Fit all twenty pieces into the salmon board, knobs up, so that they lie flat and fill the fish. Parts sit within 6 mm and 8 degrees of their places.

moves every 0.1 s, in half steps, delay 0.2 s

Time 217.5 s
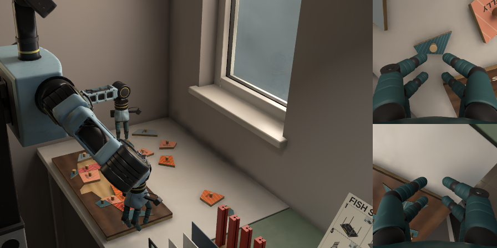C526 R469742553500600500455500411023t519481631i519520631m481520631r481480631e469649486 L436747718500600499521499402023t519519631i519480631m481481631r481520631e378684669

hold
hold
hold
L498516500
L498530500
L498540498
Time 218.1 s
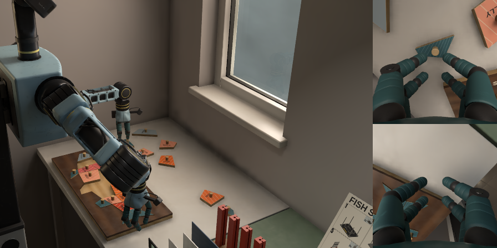C526 R469742553500600500455500411023t519481631i519520631m481520631r481480631e469649486 L437748718500600500522500403023t519519631i519480631m481481631r481520631e378683669

L498536498t500495500i500504500m500505500r500496500
L496524498
Lt500495500i500504500r500496500
Lt500495500i500504500m500505500r500496500
Lt500495500i500504500m500505500r500496500
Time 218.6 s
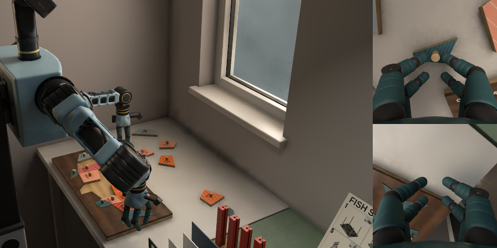C526 R469742553500600500455500411023t519481631i519520631m481520631r481480631e469649486 L437754718499600500522500403016t519515631i519483631m481484631r481517631e380683669

Lt500495500i500504500r500496500
Lt500500499i500499500m500505500r500496500
Lt500501499m500505500r500496500
Lr500496500
Lm500505500r500496500
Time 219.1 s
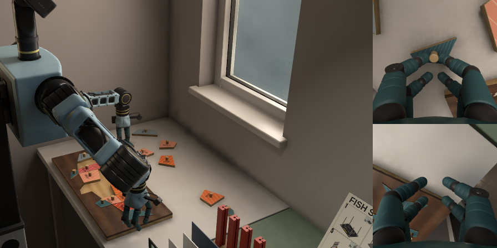C526 R469742553500600500455500411023t519481631i519520631m481520631r481480631e469649486 L436755718500600500522500403011t519512631i519485631m481490631r481512631e380683669

Li500501500r500496500
Lt500501500r500496500
Lt500499500i500502499m500502499r500498499
Lt500496499i500507498m500507497r500494497
Lt500496501i500505500m500502500r500496500
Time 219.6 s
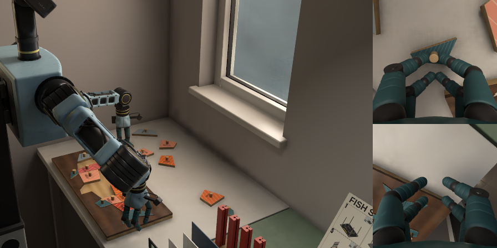C526 R469742553500600500455500411023t519481631i519520631m481520631r481480631e469649486 L436755718500600500522500403012t519513631i519485631m481494632r481508631e380683669

Lt500501500i500501500m500502499r500498499
Lt500497499i500506498m500507497r500493498
Lt500494496i500511495m500513493r500489494
L498494500t500492496i500512494m500514492r500487493
L500472498500502498500t500492496i500512495m500514493r500486493
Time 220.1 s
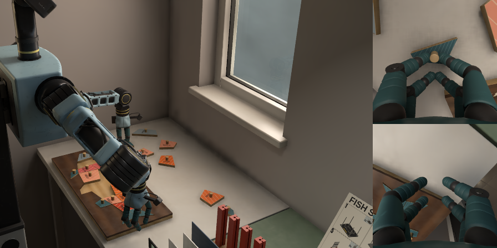C526 R469742553500600500455500411023t519481631i519520631m481520631r481480631e469649486 L436755718500600500522500403009t519512631i519487631m481495631r481507631e380683669

L500448498500504498500
L498436492500512500500t500493498r500487494
L498436484500522500500
L500452472500540500500
L502466460498556500500
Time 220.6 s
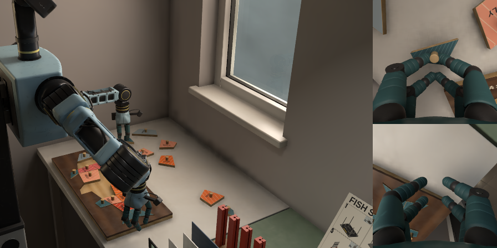C526 R469742553500600500455500411023t519481631i519520631m481520631r481480631e469649486 L437747718500600500519500402007t519511630i519487630m481495631r481507631e377684669

L503480450498574500500
L505490442498586502500
L507496438500594500500
L509500434500596500500e476502504
L511500434500596500500
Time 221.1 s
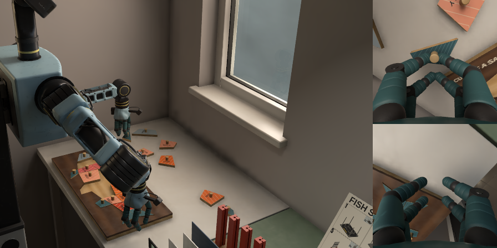C526 R469742553500600500455500411023t519481631i519520631m481520631r481480631e469649486 L438742709500600500476500403007t519511630i519487630m481495631r481507631e372686668

L513500432498596500500
L515500430498596500500
L517498430498598500500
L517498428498598500500
L519498426498598500500
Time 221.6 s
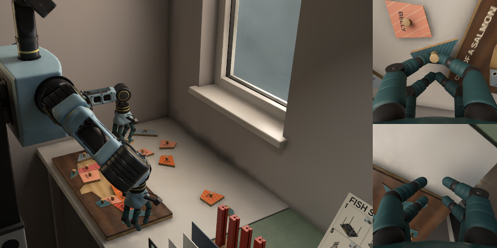C526 R469742553500600500455500411023t519481631i519520631m481520631r481480631e469649486 L441742696500600501422500438007t519511630i519487630m481495631r481507631e368686669

L519500424498596500500
L519500422498596500500
L519500420498596500500
L519498418500596500500
L519498416500596500500
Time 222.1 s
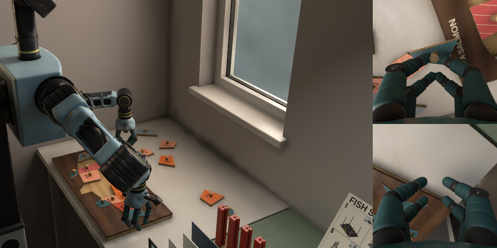C526 R469742553500600500455500411023t519481631i519520631m481520631r481480631e469649486 L445742681500600500400500499007t519511630i519487630m481495631r481507631e369686670

L519498414500596500500
L517498412498596500500
L515500410498596500500
L515498410498596500500
L513500408498596500500
